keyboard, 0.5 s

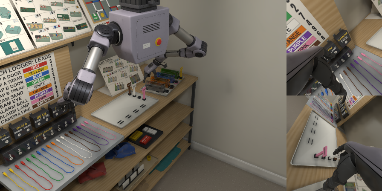R 30 900 1883, -5 97 23, -92 5 -39, 61, tips 15 -5 124, 25 98 126, 5 44 74, -11 40 66, -27 38 59. L -468 856 1356, 0 100 0, 69 0 -73, 96, tips 15 12 123, 26 -105 124, 5 -106 125, -16 -106 122, -40 -102 103. Base. Camera 1060, -1 49 87, 100 2 0

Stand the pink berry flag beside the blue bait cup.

R> a43 f13 s44 i2 q20 j7
